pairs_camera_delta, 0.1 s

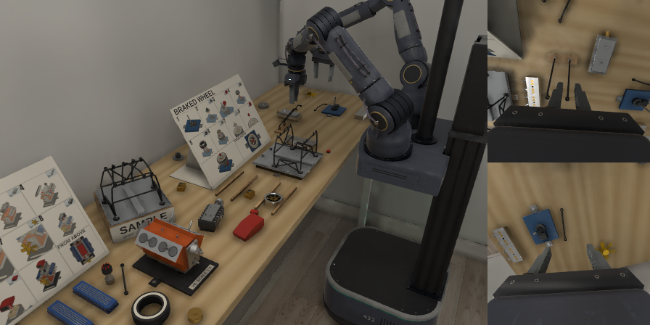R 379 -407 1896, 2 87 50, -73 -33 60, 70. L 210 -266 1677, -1 85 52, 52 -45 73, 22. Base. Camera 751, -3 -87 -50

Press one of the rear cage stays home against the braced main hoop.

R: position x=+0 y=+0 z=+0 | L: position x=+2 y=+24 z=+14 rotation rx=-0.1 ry=+0.5 rz=+0.2 | base forward=+0 left=+0 turn_left=+0.0
